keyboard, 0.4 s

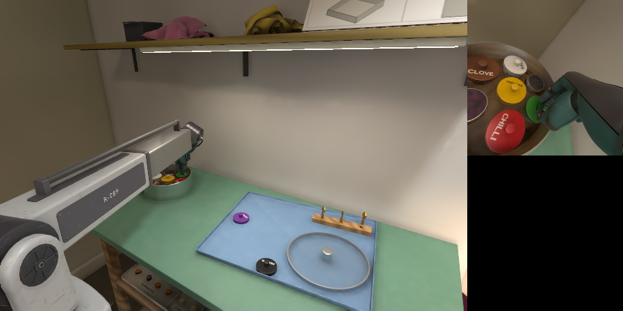R -248 515 1114, 1 100 0, -59 0 81, 12, tips 16 35 121, 23 62 123, 7 62 122, -8 29 65, -17 31 57. Base. Camera 586, -1 38 93, 100 3 0

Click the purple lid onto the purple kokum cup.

> d50 r31 s57 q1 z16 thumb 0 -5 0 index 0 4 0 middle 0 4 0 ring 0 1 9 little -1 1 7
